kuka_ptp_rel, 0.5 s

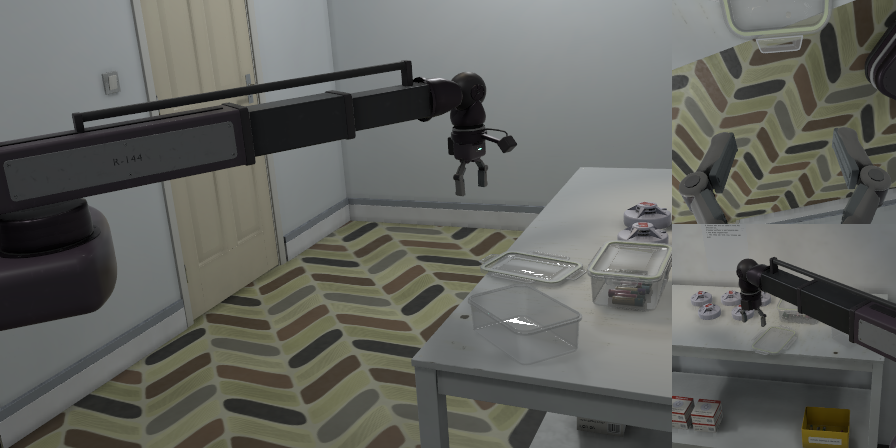R joints -10 173 145 0 -90 71, 836 136 148, 0 0 -100, -88 -48 0, 63. Torso joints 784. Camera 171 -1274 579, 25 92 -29, 95 -29 -10

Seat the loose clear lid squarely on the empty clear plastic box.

SET_torso({t1 -49.7})
